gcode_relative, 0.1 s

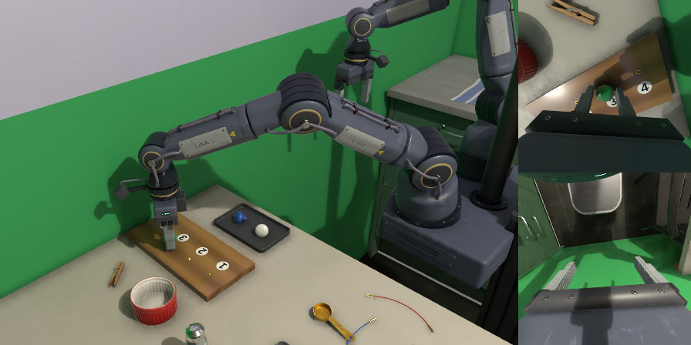R 373 58 204, 0 0 -100, 0 100 0, 110. L 411 661 39, -1 0 -100, 86 -52 -1, 41. Camera -351 1087 727, 63 -58 -52, -68 -73 -1

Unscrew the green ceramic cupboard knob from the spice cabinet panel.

T2 G91 G1 X0.0 Y0.0 Z0.0 A0.0 B0.0 C0.0 S25.7
